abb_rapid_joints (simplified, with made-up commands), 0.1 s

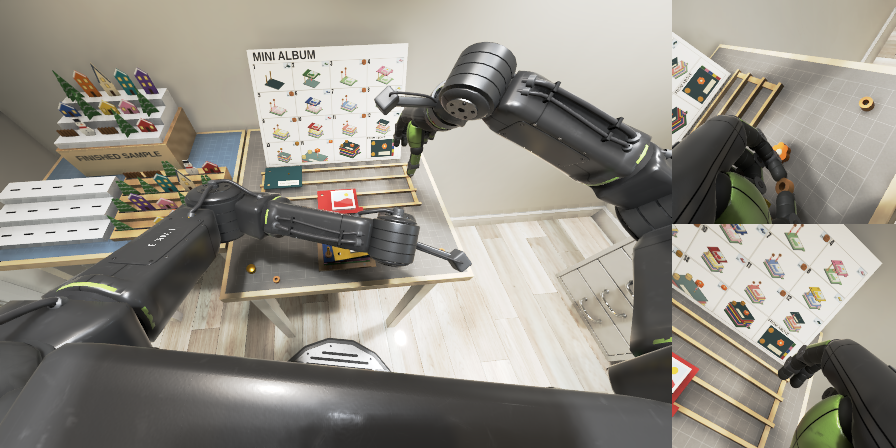R joints 80 37 -69 111 55 -89 58, 509 -106 194, -1 -1 -100, 99 16 -1, 74, tips 15 2 124, 24 92 125, 7 92 125, -10 40 66, -21 39 59. L joints 63 5 -89 111 27 -94 82, 372 -108 42, 0 0 -100, -95 30 0, 2, tips 17 -34 106, 18 -58 108, 6 -43 65, -10 -41 58, -21 -40 52. Torso joints 390. Base. Head 5 57. Camera 93 5 546, 55 5 -84, 9 -100 0
T_ROB_R: MoveAbsJ [79.6,37.1,-68.7,110.9,55.4,-88.6,57.9], v10, fine, tool0;
T_ROB_R: g_MoveTo 74.3;
T_ROB_R: Set_thumb [15.2,2.4,124.3];
T_ROB_R: Set_index [23.6,91.5,125.3];
T_ROB_R: Set_middle [6.5,91.7,125.1];
T_ROB_R: Set_ring [-9.7,39.9,66.4];
T_ROB_R: Set_little [-21.1,38.9,59.3];
T_ROB_L: MoveAbsJ [63.0,4.9,-88.6,110.5,26.9,-94.1,82.1], v10, fine, tool0;
T_ROB_L: g_MoveTo 2.2;
T_ROB_L: Set_thumb [17.1,-33.6,106.2];
T_ROB_L: Set_index [18.3,-58.2,107.7];
T_ROB_L: Set_middle [6.4,-43.4,64.6];
T_ROB_L: Set_ring [-9.9,-40.6,57.8];
T_ROB_L: Set_little [-21.1,-39.6,52.1];
Set_torso [390.3];
Set_base [0.0,0.0,0.0];
Set_head [4.9,56.6];

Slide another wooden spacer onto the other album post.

T_ROB_R: MoveAbsJ [79.5,37.2,-68.7,110.9,55.4,-88.5,57.9], v10, fine, tool0;
T_ROB_R: g_MoveTo 74.2;
T_ROB_R: Set_thumb [15.3,3.0,124.1];
T_ROB_R: Set_index [23.5,91.7,125.5];
T_ROB_R: Set_middle [6.6,91.8,125.2];
T_ROB_R: Set_ring [-9.7,39.7,66.0];
T_ROB_R: Set_little [-21.6,38.8,59.3];
T_ROB_L: MoveAbsJ [63.5,12.8,-87.4,120.2,28.3,-96.8,82.7], v400, fine, tool0;
T_ROB_L: g_MoveTo 0.5;
T_ROB_L: Set_thumb [18.0,-38.6,103.7];
T_ROB_L: Set_index [19.3,-53.4,104.8];
T_ROB_L: Set_middle [6.4,-43.4,63.6];
T_ROB_L: Set_ring [-10.4,-41.1,57.4];
T_ROB_L: Set_little [-20.8,-40.0,51.5];
Set_torso [391.1];
Set_base [0.2,0.1,0.0];
